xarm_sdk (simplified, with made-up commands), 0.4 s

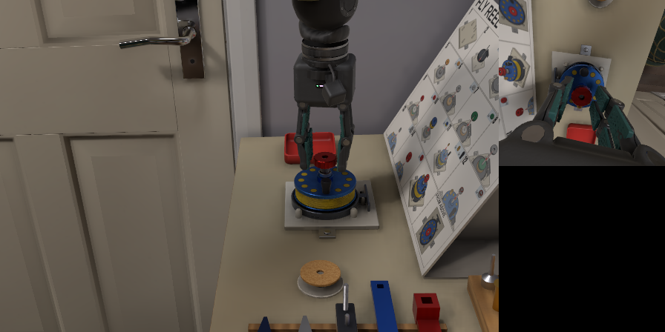R 810 104 94, 0 0 -100, -89 45 0, 41. Camera 522 -711 548, 18 86 -48, 97 -24 -6
arm.set_servo_cartesian([810.3, 104.3, 94.5, 179.9, 0.2, -116.8])
arm.set_gripper_position(312)

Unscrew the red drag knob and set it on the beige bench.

arm.set_servo_cartesian([809.8, 105.1, 94.5, 180.0, 0.2, -113.1])
arm.set_gripper_position(198)
